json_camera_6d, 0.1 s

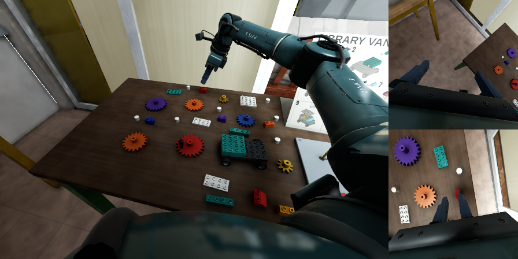R 43 -212 657, -36 60 71, 20 -70 69, 24. L -505 -7 87, -24 21 95, 91 -29 29, 110. Base. Head -24 46. Camera 398, 0 -70 -72
{"right": {"position": [0.043, -0.212, 0.657], "rotation": [-0.912, -0.389, -0.131, 0.199, -0.698, 0.688], "gripper": 0.024}, "left": {"position": [-0.505, -0.007, 0.087], "rotation": [-0.333, -0.935, 0.122, 0.912, -0.287, 0.292], "gripper": 0.110}, "base": [0.000, 0.000, 0.000], "head": [-0.420, 0.800]}

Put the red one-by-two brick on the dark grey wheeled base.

{"right": {"position": [0.041, -0.212, 0.673], "rotation": [-0.907, -0.399, -0.134, 0.208, -0.702, 0.681], "gripper": 0.024}, "left": {"position": [-0.505, -0.006, 0.087], "rotation": [-0.333, -0.935, 0.122, 0.912, -0.287, 0.292], "gripper": 0.110}, "base": [0.000, 0.000, 0.000], "head": [-0.420, 0.800]}
